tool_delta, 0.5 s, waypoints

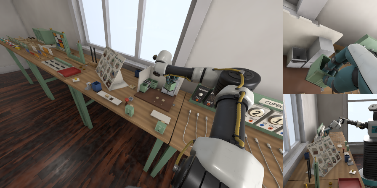R 248 324 601, 13 99 7, 86 -15 49, 0, tips 15 38 124, 24 52 126, 6 53 125, -10 42 56, -22 41 51. Base. Head -45 30. Camera 503, 8 61 79, 99 -13 0

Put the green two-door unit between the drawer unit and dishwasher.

R567525437496509460500t501511496i499494498m500495498r500500500l500500500 B500500500 E504501
